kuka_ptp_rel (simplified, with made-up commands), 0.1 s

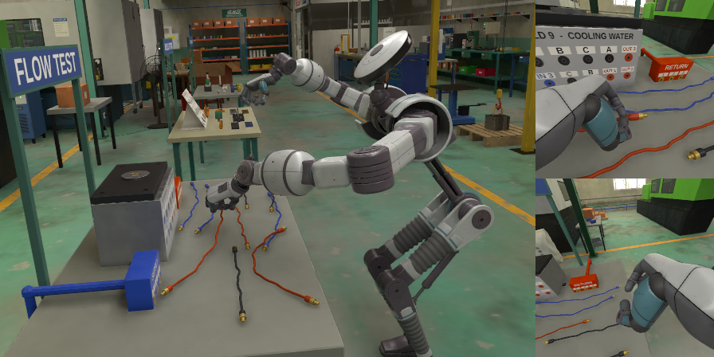R joints 141 88 -77 124 -96 71 -102, 635 -384 352, 25 50 -83, 89 -46 -1, 10, tips 24 37 133, 26 79 135, 8 54 93. L joints 122 58 -98 108 -111 35 -108, 795 141 53, -1 -56 -83, -100 1 1, 0, tips 25 -46 133, 28 -66 136, 9 -56 78. Torso joints 312. Base. Camera 756 1872 667, -7 -96 -28, -99 9 -5

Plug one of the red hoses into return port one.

R: GRIP(9.5)
L: PTP_REL {A1 -0.08, A2 -0.12, A3 0.15, A4 0.14, A5 -0.89, A6 0.32, A7 1.19}
